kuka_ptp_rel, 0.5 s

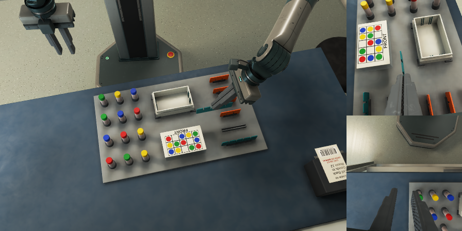R joints 109 38 -81 120 -66 100 -94, 463 -148 1054, 0 0 -100, 0 100 0, 28. L joints 110 61 -115 96 123 -63 -57, 617 320 915, 7 -49 -87, -99 -15 0, 1. Torso joints 603. Base. Camera 1053 152 1791, -42 2 -91, 6 100 0

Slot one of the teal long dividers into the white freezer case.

L: PTP_REL {A1 3.01, A2 -4.12, A3 -2.75, A4 16.01, A5 -7.58, A6 9.75, A7 19.17}
L: GRIP(0.0)
